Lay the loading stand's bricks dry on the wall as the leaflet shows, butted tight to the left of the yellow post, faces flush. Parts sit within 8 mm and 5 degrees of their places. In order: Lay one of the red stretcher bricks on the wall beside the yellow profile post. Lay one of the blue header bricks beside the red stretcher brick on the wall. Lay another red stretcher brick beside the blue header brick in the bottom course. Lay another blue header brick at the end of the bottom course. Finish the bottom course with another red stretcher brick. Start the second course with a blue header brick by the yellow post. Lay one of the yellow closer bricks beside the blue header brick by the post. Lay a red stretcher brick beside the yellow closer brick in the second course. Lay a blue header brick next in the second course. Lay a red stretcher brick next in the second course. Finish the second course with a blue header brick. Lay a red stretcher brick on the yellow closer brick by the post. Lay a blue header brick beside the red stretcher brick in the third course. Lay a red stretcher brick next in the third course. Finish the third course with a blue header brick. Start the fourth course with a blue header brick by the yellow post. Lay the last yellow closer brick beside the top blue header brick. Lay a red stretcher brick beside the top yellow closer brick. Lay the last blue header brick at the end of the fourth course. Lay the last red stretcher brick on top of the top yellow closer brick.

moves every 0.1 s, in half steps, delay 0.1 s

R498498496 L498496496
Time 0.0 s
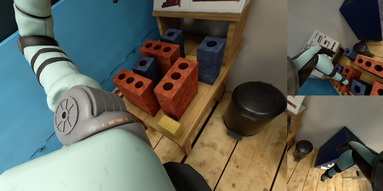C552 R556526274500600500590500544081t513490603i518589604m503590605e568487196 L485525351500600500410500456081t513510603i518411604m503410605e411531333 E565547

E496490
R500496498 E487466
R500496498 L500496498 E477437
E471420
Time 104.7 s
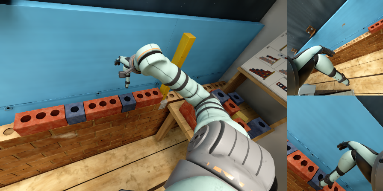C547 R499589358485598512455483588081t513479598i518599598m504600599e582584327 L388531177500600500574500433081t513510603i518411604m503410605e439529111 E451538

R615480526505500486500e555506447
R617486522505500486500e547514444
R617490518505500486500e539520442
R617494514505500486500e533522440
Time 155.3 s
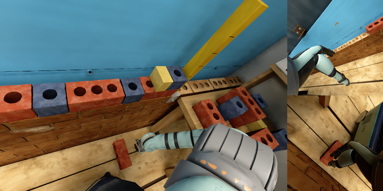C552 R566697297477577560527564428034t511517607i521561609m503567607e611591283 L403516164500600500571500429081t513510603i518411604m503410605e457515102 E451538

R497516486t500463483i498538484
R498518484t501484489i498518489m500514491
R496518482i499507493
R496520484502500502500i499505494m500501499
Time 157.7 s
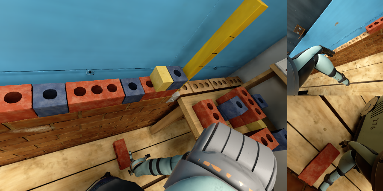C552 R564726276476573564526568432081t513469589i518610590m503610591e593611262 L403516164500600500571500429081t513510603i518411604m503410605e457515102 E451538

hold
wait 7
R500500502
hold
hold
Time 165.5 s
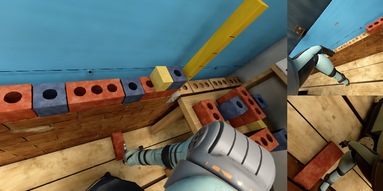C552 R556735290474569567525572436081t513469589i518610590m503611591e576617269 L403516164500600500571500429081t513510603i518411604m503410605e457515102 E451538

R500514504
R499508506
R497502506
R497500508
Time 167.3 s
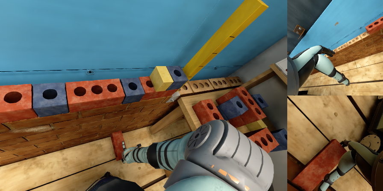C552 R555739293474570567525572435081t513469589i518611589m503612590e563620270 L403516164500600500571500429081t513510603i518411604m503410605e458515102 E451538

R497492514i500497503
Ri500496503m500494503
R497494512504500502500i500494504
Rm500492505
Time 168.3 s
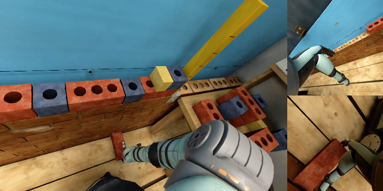C552 R554739294475570567525572435081t513469589i518613587m503614589e564620270 L403516164500600500571500429081t513510603i518411604m503410605e458515102 E451538

R494494523i500489507m500486507
R494494523506500501500i500488508m501485508
Ri501487509m501484508
Ri501486510m501483509
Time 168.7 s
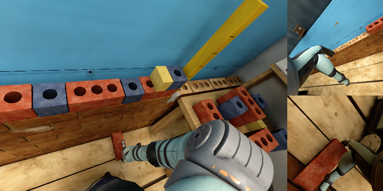C552 R554739295475571566525571434081t513469589i517614587m503615588e561620271 L403516164500600500571500429081t513510603i518411604m503410605e458515102 E451538

Ri501485510m501482509
Rm501482509
R492490523i501484510m501481509
R491486529510498503500
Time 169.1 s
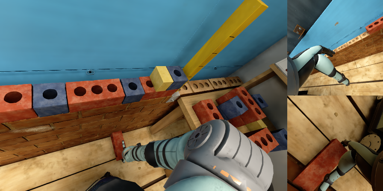C552 R555740294475571566525570434081t513469589i517613588m503614588e560620271 L403516164500600500571500429081t513510603i518411604m503410605e458515102 E451538

R489484535513498505500i501483510m501480509
R489482535
R489480533i501481512m501477511
R491480533i501479512m502476511
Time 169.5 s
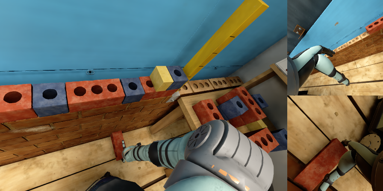C552 R554738295474570566525571434081t513469589i517614586m503616587e565619271 L403516164500600500571500429081t513510603i518411604m503410605e458515102 E451538

R493482531i501477513m501473511
R493484529i501475514m501471512
R493486531i500474515m501469512
R493488531i500473515m501468512
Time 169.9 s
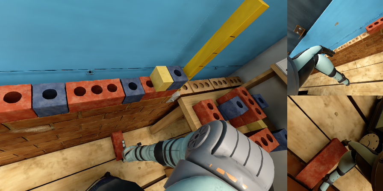C552 R554737295474570567524572435081t513469589i518615585m504618587e570618272 L403515164500600500571500429081t513510603i518411604m503410605e458515102 E451538

Ri500472515m501467511
Ri500470515m501465511
Ri500469515m501465511
Ri500469515m501465511
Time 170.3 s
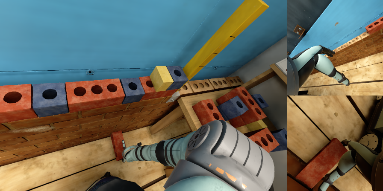C552 R554736294474570567525572435081t513469589i518615586m504616587e571618272 L403516164500600500571500429081t513510603i518411604m503410605e458515102 E451538

R492490541510498501500i500468515m501465511
R490488545512498501500i500468515m501464511
R491484547i501467515
R500496500500500500500i501466516
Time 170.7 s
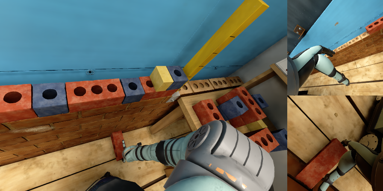C552 R554736294475570567525571435081t513469589i517614586m503616588e571618272 L403516164500600500571500429081t513510603i518411604m503410605e457515102 E451538

Ri501465516
hold
Ri500478507m500478504
Ri500480507m500480504
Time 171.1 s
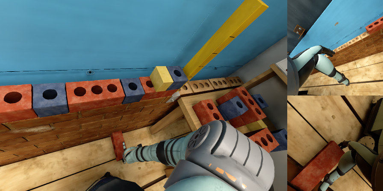C552 R555737291476572565526569432081t513469589i518602595m504603594e572618272 L403516164500600500571500429081t513510603i518411604m503410605e457515102 E451538

Rt500503503i500492504m500492504
R493494529t500504505i500501500m500501501
R493492531t500505504i500503499m500503500
R494490525t500502501i499497502m500497501
R496488518t500502501i499492505m500493504
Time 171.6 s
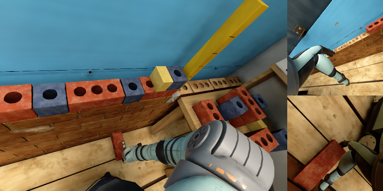C552 R554736293475572565526570433081t513473593i518611589m504613591e571618273 L403516164500600500571500429081t513510603i518411604m503410605e457515102 E451538

R495488515m500491505
R495488513i500490507
Rt500501500
R497494512
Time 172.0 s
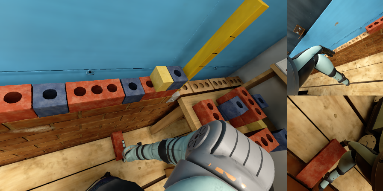C552 R554735294475571566526570434081t513474594i518614587m504616589e574617274 L403516164500600500571500429081t513510603i518411604m503410605e457515102 E451538

hold
hold
hold
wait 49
R500496502506500503500
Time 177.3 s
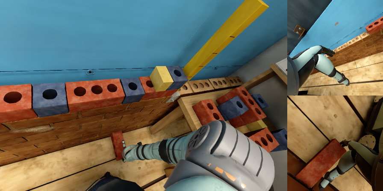C552 R554735294475571566526570434081t513475594i518614587m504616589e574617274 L403516164500600500571500429081t513510603i518411604m503410605e457515102 E451538

R503496494508500503500t500498499i499491506m500491505
R505500485t500496497i499495504m500494503
R506504481t500494496i500498501m500497501
R506506483t500495496i500501499m500500499
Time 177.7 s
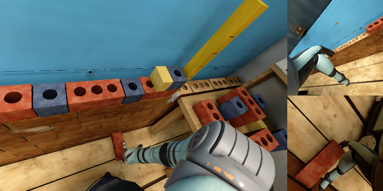C552 R555736291474569568525573436081t513472591i518608591m504610592e574618269 L403516164500600500571500429081t513510603i518411604m503410605e457515102 E451538

R505508489
R502508496
R500506500
hold
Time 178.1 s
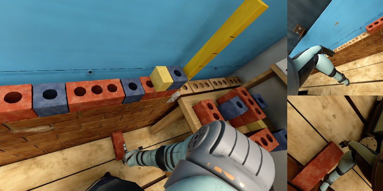C552 R556738290474568568525573436081t513469589i518610590m504611591e570619267 L403516164500600500571500429081t513510603i518411604m503410605e457515102 E451538

R500500500
hold
hold
R498500502498500500500
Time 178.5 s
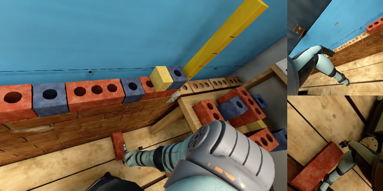C552 R556738290474568568525573436081t513469589i518610590m504611591e569619267 L403516164500600500571500429081t513510603i518411604m503410605e458515102 E451538

R495504507
R495502513
R496498517
R498498516
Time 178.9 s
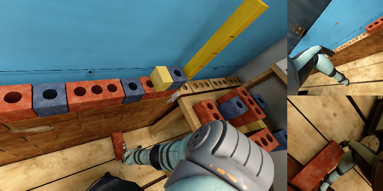C552 R555739292474569568525572436081t513469589i518610590m504611591e565620268 L403516164500600500571500429081t513510603i518411604m503410605e458515102 E451538

R496496517
R494494519
R494494523500500500500i500497502
R492492525i500495504m500494504
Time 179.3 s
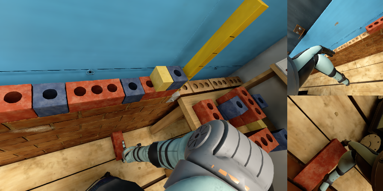C552 R554739295474570567525572435081t513469589i518614586m504616587e564619271 L403516164500600500571500429081t513510603i518411604m503410605e458515102 E451538

R492492525i500493506m500492505
R492492525i500490508m499488507
R494490523i499487510m499485509
R494486521i499485512m499483511
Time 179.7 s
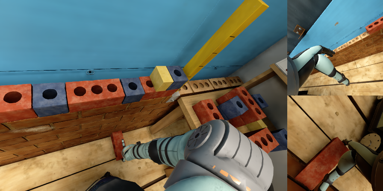C552 R554738296475571566525570434081t513469589i518619582m503621584e565619274 L403516164500600500571500429081t513510603i518411604m503410605e458515102 E451538

R494484521i500482513m500480512
R494484519i500480514m500478512
R494482519i500478515m500475513
R494480521506500501500i499476516m500473513
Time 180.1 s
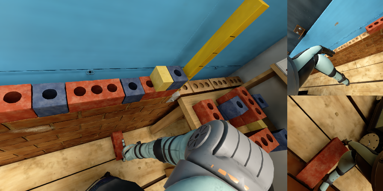C552 R553737296475571566525571434081t513469589i518618582m504620585e569618274 L403515164500600500571500429081t513510603i518411604m503410605e458515102 E451538

R494480523i499475516m500472513
R494480523i499473516m500470513
R492480525i499472516m500469512
R493482527i499472516m500468512
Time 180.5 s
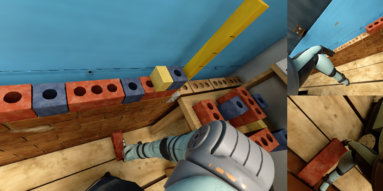C552 R554734295475571566526570434081t513469589i518616585m503618586e575616276 L403516164500600500571500429081t513510603i518411604m503410605e458515102 E451538

R493482529i499471516m500468512
R491482531i499470515m500467511
R489484533i500470515m500467511
R489488533i500470514m500466510
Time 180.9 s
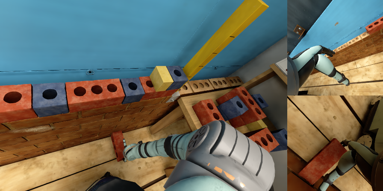C552 R554731295476572565526569433081t513469589i518613587m503615588e579615277 L403516164500600500571500429081t513510603i518411604m503410605e457515102 E451538

R491490533i500469514
Rm500466510
Ri500469514
R489496535i500469514m501467510
hold
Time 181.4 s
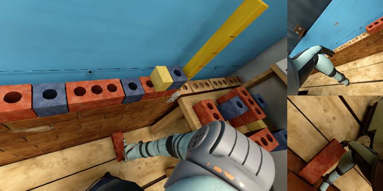C552 R554730294476573564526569432081t513469589i518611589m503612589e581614278 L403516164500600500571500429081t513510603i518411604m503410605e457515102 E451538

Ri500469513
R488490539i500469513m501467509
R488486539
R488480541
R488476541515500505500
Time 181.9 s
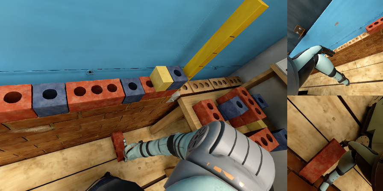C552 R554728294476573564526568432081t513469589i518611589m504612590e583613279 L403516164500600500571500429081t513510603i518411604m503410605e457515102 E451538

R488476543
R488476545
R486474546515500505500
R487474548517500504500i499470513e511496493
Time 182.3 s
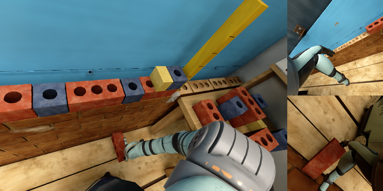C552 R554724295476573564526568432081t513469589i518610589m504612590e586611281 L403516164500600500571500429081t513510603i518411604m503410605e457515102 E451538

R487476548
R487478550519500506500
R487478550521500506500
R485480550521500506500
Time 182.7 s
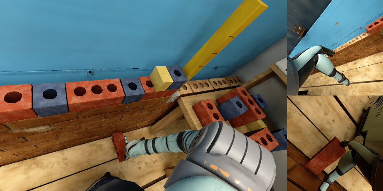C552 R554719297476573564526569432081t513469589i519609590m505612590e591608282 L403516164500600500571500429081t513510603i518411604m503410605e457515102 E451538

R485482548521500506500
R487482550521500506500i500473511
R487482551521500506500m500470509
R487484551523500506500i501475510
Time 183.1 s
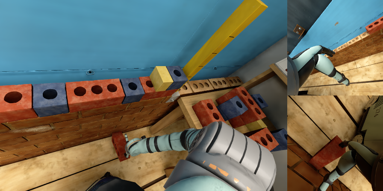C552 R552714299475571565526570433081t513469589i517607592m504610590e594606283 L403516164500600500571500430081t513510603i518411604m503410605e457515102 E451538

R485486550
R485488550523500506500i501477510m500471509
R487490548i501478509
R488494547i501479509m500472509
